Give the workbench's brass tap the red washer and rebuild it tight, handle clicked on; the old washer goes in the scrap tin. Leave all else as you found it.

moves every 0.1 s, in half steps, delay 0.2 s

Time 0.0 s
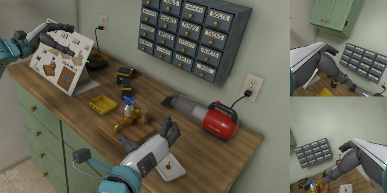C533 R509593359493527596590461518096t515488623i521606624m504606625e510654278 L447576441590528533522535409096t515512623i521394624m504394625e368629423

hold
R504508499492498490500
R509518498480496478500
R513524496471494468500
R514526499468492465500
R513526498466490467500
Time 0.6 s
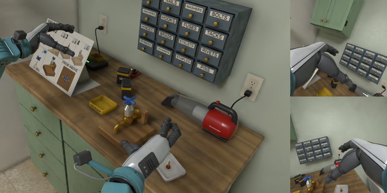C533 R511597358495540592584451526096t515488623i521606624m504606625e514651273 L447576441590528533522535409096t515512623i521394624m504394625e368629423

R513526498466490467500
R513528496465488469500
R514528499467486469500
R514528499467484471500
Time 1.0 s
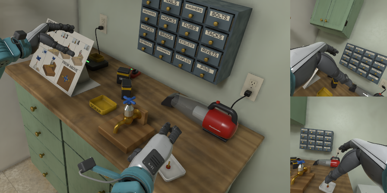C533 R514604357502564576566442548096t515488623i521606624m504606625e521643266 L447576441590528533522535409096t515512623i521394624m504394625e368629423

R513528498465484471500
R513526498464482473500
R512528500464482475500
R514528501464480477500
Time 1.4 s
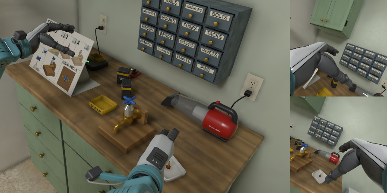C533 R518611356508581558546445570096t515488623i521606624m504606625e526635262 L447576441590528533522535409096t515512623i521394624m504394625e368629423

R514528501464480477500
R512530500463480479500
R512530500463478481500
R510522500472484487500
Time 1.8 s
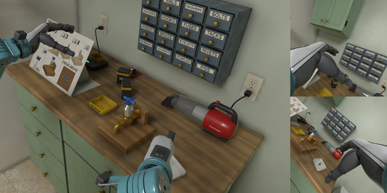C533 R520617356515591539529458586096t515488623i521606624m504606625e529628262 L447576441590528533522535409096t515512623i521394624m504394625e368629423

R504508499487492493500
R500502500
hold
hold
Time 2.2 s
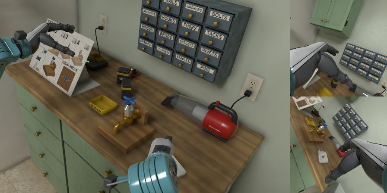C533 R522620355518594528519468593096t515488623i521606624m504606625e530624264 L447576441590528533522535409096t515512623i521394624m504394625e368629423

B503503503
B509510509
B517520518
B525530526
B532539533
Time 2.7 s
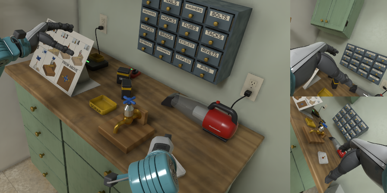C533 R521620363517594529517468593096t515488623i521606624m504606625e531625273 L443576447589528536525535410096t515512623i521394624m504394625e365629428

B537544538
B539547541
B539548542
B538546540
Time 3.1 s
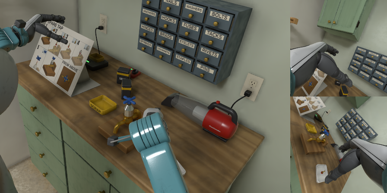C533 R513620400514594531506468595096t515488623i521606624m504606625e534625311 L427576475585528545535535413096t515512623i521394624m504394625e352629446

B534542536
B529535531
R501498496 B522527524
B515517516
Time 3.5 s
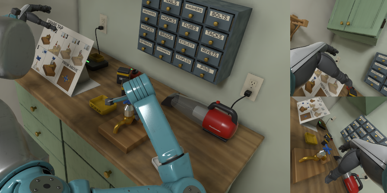C533 R503620432511594532497468595096t515488623i521606624m504606625e532625349 L410577498580528553543535417096t515512623i521394624m504394625e337629463

B506507507
hold
hold
hold
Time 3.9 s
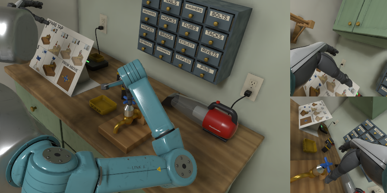C533 R498620444509594532493468595096t515488623i521606624m504606625e531624358 L402576506577528557546535419096t515512623i521394624m504394625e332630467

hold
hold
hold
hold
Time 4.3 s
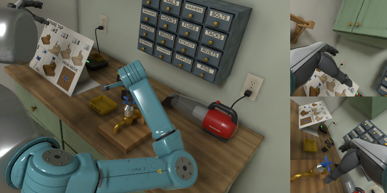C533 R498620444509594532493468595096t515488623i521606624m504606625e531625358 L403577506577528557547535419096t515512623i521394624m504394625e332629467

hold
Ri501500500m501500500
Ri502500500
Rm502500500
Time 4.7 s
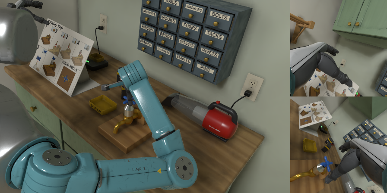C533 R498620444509594533493468594096t515488623i522605624m505606625e531625358 L403576506577528557547535419096t515512623i521394624m504394625e332629467

Ri502500500
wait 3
R500508508489500504500t500502501i500495501m500498500
R499516516478500506500t500507501i500489501m500492500
R500520520472500507500t500512501i500486501m500488500
R500522520472500507500t500513501i500488500m500488500
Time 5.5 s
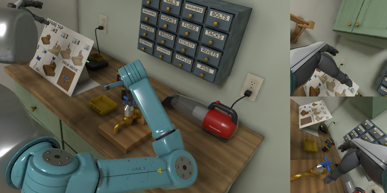C533 R498622445507597525494475597096t515490623i524600625m506604625e531623361 L403576505577528557547535419096t515512623i521394624m504394625e332629467

R501522518472500507500t500510501i500489500m500488500
R501524516474500507500i500490500m500488500
R499530514481500505500t500503498i500496500m500489500
R499536508489500502500t500507499i500495500m500494500
